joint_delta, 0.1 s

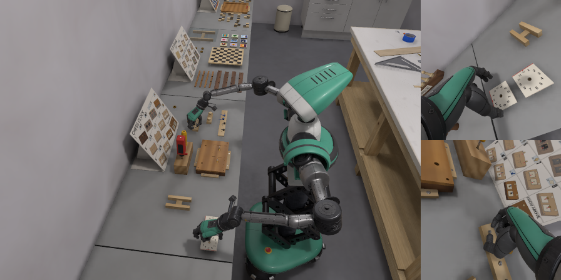R joints 83 52 -89 67 109 -48 -41, 618 -297 882, 0 -1 -100, 71 71 -1, 8, tips 17 30 106, 18 64 108, 6 43 74, -10 40 66, -21 38 60. L joints 60 106 -69 113 85 -38 14, 424 476 944, 0 0 -100, -100 0 0, 84, tips 15 3 125, 24 -96 125, 6 -96 125, -10 -40 66, -21 -39 60. Torso joints 268. Base. Camera 334 1166 2155, 9 -73 -68, -99 -13 1

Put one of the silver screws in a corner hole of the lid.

R498498501497501500498496t500504500i500495500m500500500r500500500l500500500 L500500500500500500500499t500500500i500500500m500500500r500499499l500500500 B500500500
